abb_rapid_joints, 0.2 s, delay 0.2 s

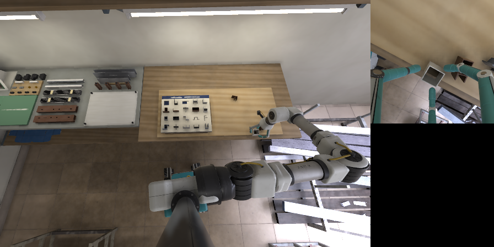R joints 42 97 -76 96 -88 56 -83, 313 -562 889, 0 0 -100, -12 -99 0, 56, tips 0 -35 199, 30 17 200, -30 17 200. Torso joints 476. Base. Camera 30 -21 1975, 36 -4 -93, -14 -99 -1
MoveAbsJ [42.1,96.7,-75.8,96.2,-88.5,56.2,-83.2], vmax, fine, tool0;
g_MoveTo 56.1;
Set_thumb [0.0,-34.7,199.5];
Set_index [29.7,17.1,199.5];
Set_middle [-29.9,17.1,199.7];
Set_torso [476.2];
Set_base [0.0,0.0,0.0];

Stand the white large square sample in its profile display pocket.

MoveAbsJ [41.9,96.4,-76.0,95.9,-88.7,55.7,-83.1], vmax, fine, tool0;
g_MoveTo 52.2;
Set_thumb [0.0,-31.7,199.5];
Set_index [27.7,16.1,199.5];
Set_middle [-26.9,15.2,199.7];
